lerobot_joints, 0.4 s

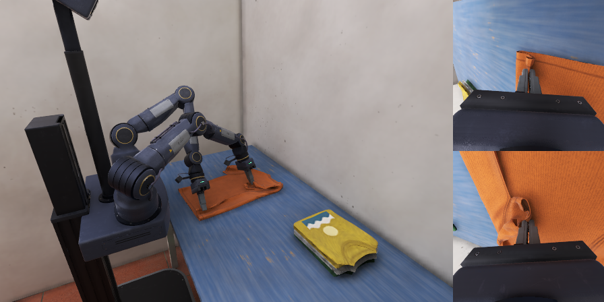R joints -39 91 -31 44 -10 60 32, 614 36 27, 21 -35 -91, -9 92 -37, 2. L joints 5 66 21 121 17 -4 -9, 324 -59 25, -5 -62 -78, -8 78 -61, 3. Torso joints 573. Base. Camera 61 -980 731, 35 84 -42, 92 -40 -4
{"right_j1.pos": -39.0, "right_j2.pos": 90.7, "right_j3.pos": -31.2, "right_j4.pos": 44.2, "right_j5.pos": -10.3, "right_j6.pos": 59.6, "right_j7.pos": 31.9, "right_grip.pos": 2, "left_j1.pos": 5.4, "left_j2.pos": 66.4, "left_j3.pos": 21.5, "left_j4.pos": 120.7, "left_j5.pos": 17.3, "left_j6.pos": -4.4, "left_j7.pos": -9.3, "left_grip.pos": 3, "t1.pos": 573.0, "forward.pos": 0.0, "left.pos": 0.0, "turn_left.pos": 0.0}

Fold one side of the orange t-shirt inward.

{"right_j1.pos": -39.0, "right_j2.pos": 91.3, "right_j3.pos": -31.1, "right_j4.pos": 43.2, "right_j5.pos": -10.2, "right_j6.pos": 60.3, "right_j7.pos": 32.1, "right_grip.pos": 0, "left_j1.pos": 6.4, "left_j2.pos": 66.0, "left_j3.pos": 21.5, "left_j4.pos": 121.3, "left_j5.pos": 16.8, "left_j6.pos": -4.3, "left_j7.pos": -9.6, "left_grip.pos": 0, "t1.pos": 573.0, "forward.pos": -0.1, "left.pos": 0.0, "turn_left.pos": 0.0}
